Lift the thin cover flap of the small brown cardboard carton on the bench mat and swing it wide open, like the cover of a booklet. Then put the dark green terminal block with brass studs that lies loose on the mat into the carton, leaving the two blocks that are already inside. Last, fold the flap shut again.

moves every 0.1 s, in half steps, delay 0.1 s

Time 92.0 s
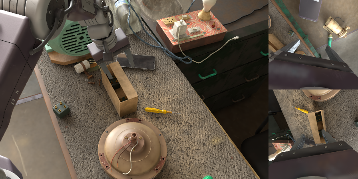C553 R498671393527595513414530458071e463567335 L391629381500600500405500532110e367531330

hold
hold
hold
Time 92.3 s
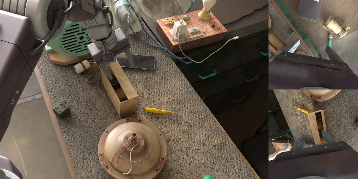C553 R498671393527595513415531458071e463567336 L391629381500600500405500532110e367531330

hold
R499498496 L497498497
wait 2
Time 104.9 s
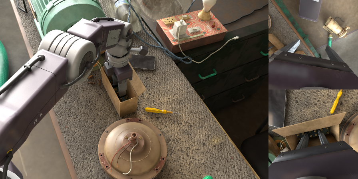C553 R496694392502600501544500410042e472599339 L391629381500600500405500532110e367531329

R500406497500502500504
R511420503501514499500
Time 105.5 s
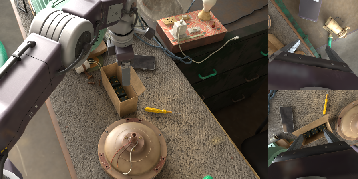C553 R500675394505600502512502401100e472585338 L390629381500600500405500532110e367531329

R497498497506616503500
R497498497506616503500
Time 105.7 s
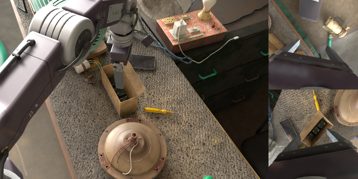C553 R500675394505600503471504404110e472584338 L391629381500600500405500532110e367531329

R499500496504610502500
R499510499503580503500
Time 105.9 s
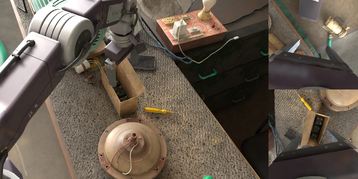C553 R500675394505600503435505424110e472584338 L390629381500600500405500532110e367531329

R499522499501548501500
R499530499501530501500
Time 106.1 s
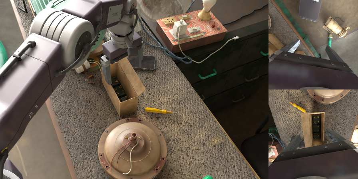C553 R500677394504600502418505443110e472585338 L390629381500600500405500532110e367531329

R497536497503524500500
R500536497501514499500
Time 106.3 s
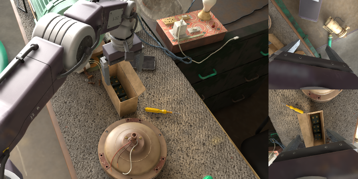C553 R500680394504600502412505452110e472588338 L390629381500600500405500532110e367531329

R499532499
R499520499500500500500
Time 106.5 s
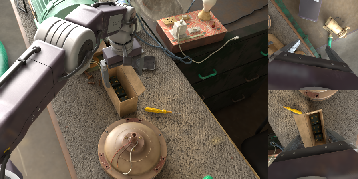C553 R500684394505600502410505456110e472591339 L390629381500600500405500532110e367531329

hold
hold
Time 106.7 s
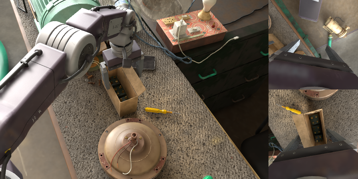C553 R500686394505600502410505456110e472593339 L390629381500600500405500532110e367531329

hold
R492488494
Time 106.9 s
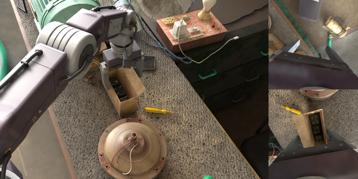C553 R500686394505600502410505456110e472594339 L390629381500600500405500532110e367531329

R483480491
R481472488
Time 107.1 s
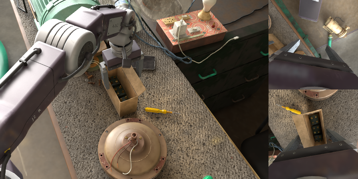C553 R499685394505600502410505456110e472592339 L391629381500600500405500532110e367531329

R479470486
R476470486
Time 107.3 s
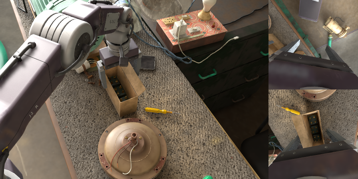C553 R497682393505600502410505456110e471587339 L390629381500600500405500532110e367531329

R474476486
R469484485
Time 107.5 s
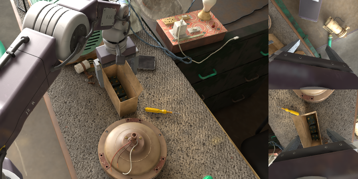C553 R495679391505600502410506456110e470582338 L390629381500600500405500532110e367531329

R467492482
R465504480
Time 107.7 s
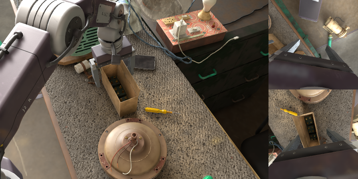C553 R491678390505600502411506456110e469578338 L390629381500600500405500532110e367531329

R468514483
R474522486
